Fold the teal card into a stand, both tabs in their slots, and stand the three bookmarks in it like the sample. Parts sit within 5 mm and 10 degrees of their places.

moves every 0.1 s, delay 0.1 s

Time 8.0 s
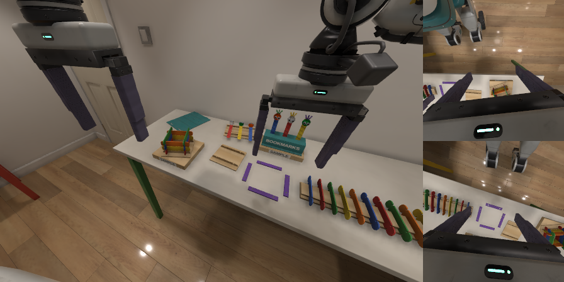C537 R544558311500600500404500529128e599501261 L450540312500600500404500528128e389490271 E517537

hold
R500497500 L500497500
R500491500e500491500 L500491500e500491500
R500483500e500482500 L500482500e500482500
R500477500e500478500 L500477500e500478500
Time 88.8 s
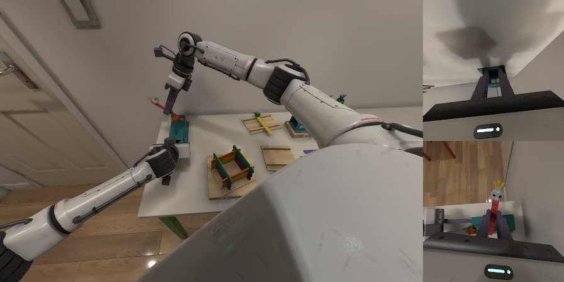C548 R450591373451587494506510599017e546544339 L464617356494559580400500492026e415570249 E465548

R480510493509488508500
R491512496506492506500
R499512499502496503500
R501509500
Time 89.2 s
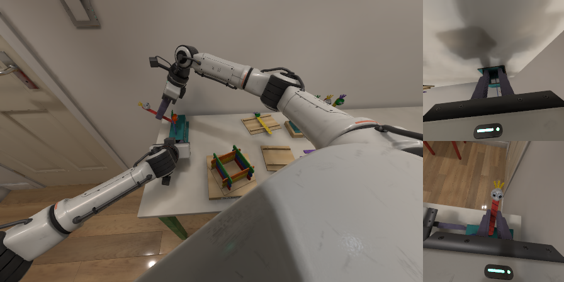C548 R445595371444583495492500600017e548549338 L464617356494559580400500492026e415570249 E465548

R500504500500500500500
hold
hold
hold
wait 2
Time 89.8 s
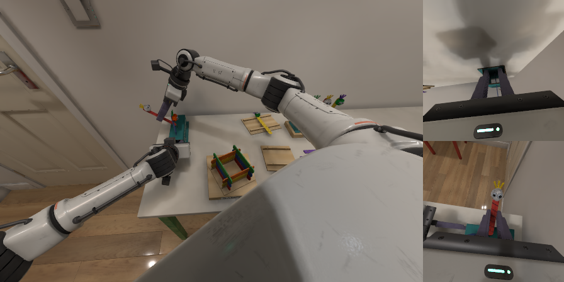C548 R445596371444583495492500600017e548549338 L464617356494559581400500492026e415570249 E465548

R500501502
hold
R500501501
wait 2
R501503500
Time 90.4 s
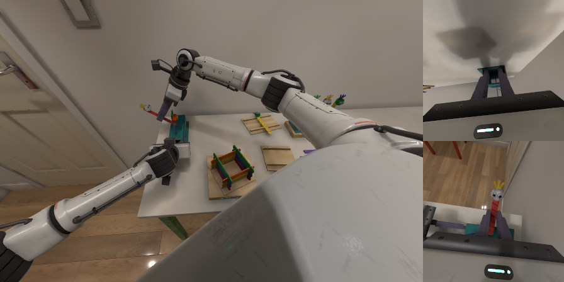C548 R445596371444583495492500600017e548549338 L464617356494559580400500492026e415570249 E465548

R502505500500499500500
R502506500
R501505501
R500504501
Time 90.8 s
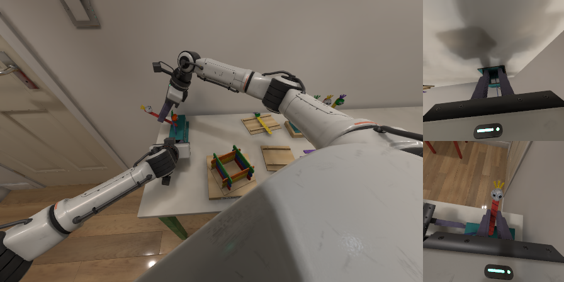C548 R446598371444583495491500600017e549550338 L464617356494559580400500492026e415570249 E465548

R500503501500500501500
R503499501499500508500
R506494502498500515500
R508492502498500518500
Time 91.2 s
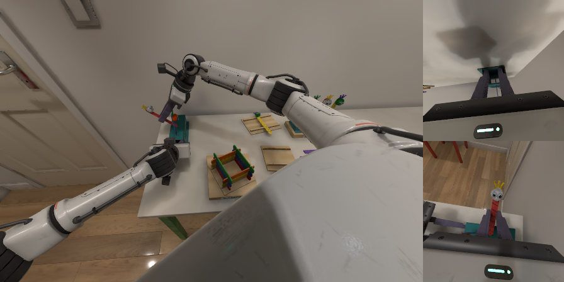C548 R447597371435576494491500600017e556553338 L464617356494559581400500492026e415570249 E465548

R509493501498500518500
R509493501498500518500
R509494502498500518500
R510495502498500518500
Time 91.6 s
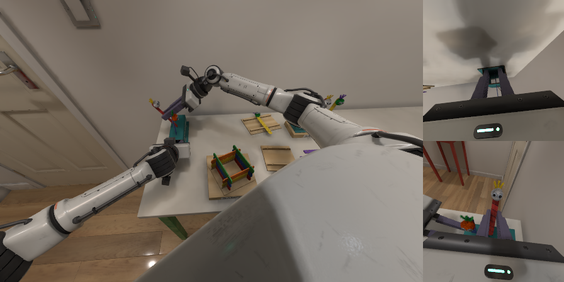C548 R451593371416554493491500600017e569562333 L464617356494559581400500492026e415570249 E465548

R510496501499500519500
R510497502499500519500
R510499502498500518500
R511500502498500518500
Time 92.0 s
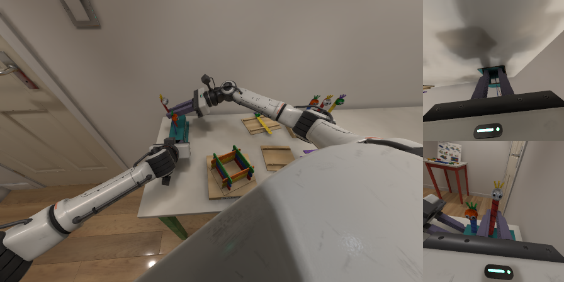C548 R456592372404529492492500600017e576572327 L464617356494559581400500492026e415570249 E465548

R510501502499500517500
R506502502499500511500
hold
hold
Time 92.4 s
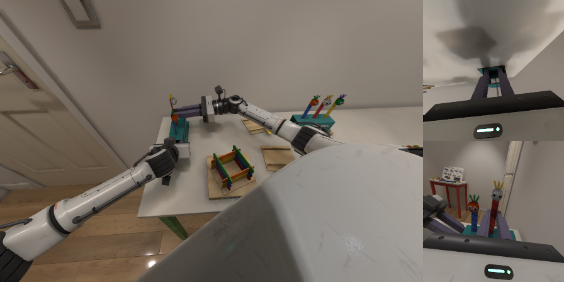C548 R459592372401512492492500600017e576579322 L464617356494559581400500492026e415570249 E465548

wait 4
R499501500
hold
hold
R500510501
